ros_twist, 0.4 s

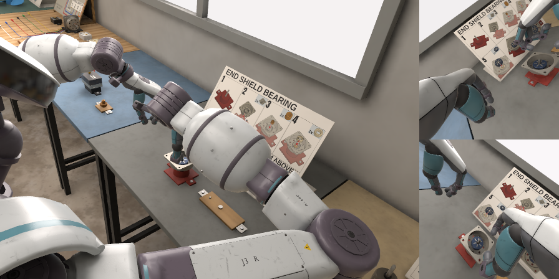R 638 47 896, 1 0 -100, 98 20 1, 28, tips 24 24 134, 24 91 136, 8 54 89. L 682 277 889, 0 0 -100, -90 43 0, 9, tips 21 -43 153, 30 -72 154, 6 -72 154. Base. Camera 83 -482 1488, 64 52 -57, 67 -73 9

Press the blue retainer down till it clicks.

right_twist: {linear: {x: -0.034, y: -0.210, z: 0.018}, angular: {x: 0.00, y: -0.01, z: 0.04}}
right_gripper: {position: 0.029}
right_thumb: {thumb_x: 0.000, thumb_y: 0.000, thumb_z: 0.000}
right_index: {index_x: 0.000, index_y: 0.000, index_z: 0.000}
right_middle: {middle_x: 0.000, middle_y: 0.000, middle_z: 0.003}
left_twist: {linear: {x: -0.031, y: -0.150, z: 0.031}, angular: {x: 0.00, y: 0.00, z: 0.00}}
left_gripper: {position: 0.009}
left_thumb: {thumb_x: 0.000, thumb_y: 0.000, thumb_z: 0.000}
left_index: {index_x: 0.000, index_y: 0.000, index_z: 0.000}
left_middle: {middle_x: 0.000, middle_y: 0.000, middle_z: 0.000}
cmd_vel: {linear: {x: 0.000, y: 0.000}, angular: {z: 0.000}}
